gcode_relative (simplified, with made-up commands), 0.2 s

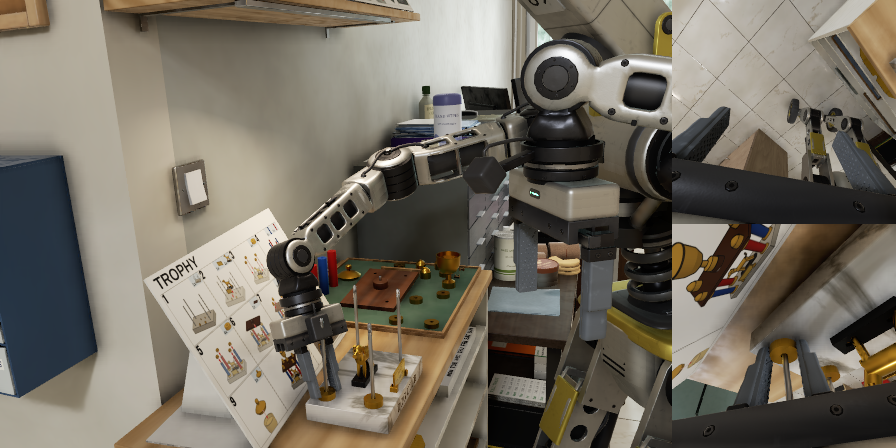R 528 -15 46, -15 34 -93, -92 -39 0, 27. L 342 344 305, 0 0 -100, 0 -100 0, 110. Base. Camera 629 843 535, -15 -96 -25, -98 17 -6

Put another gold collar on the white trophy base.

T1 G91 G1 X0.0 Y0.0 Z0.0 A0.0 B0.0 C0.0 S42.1
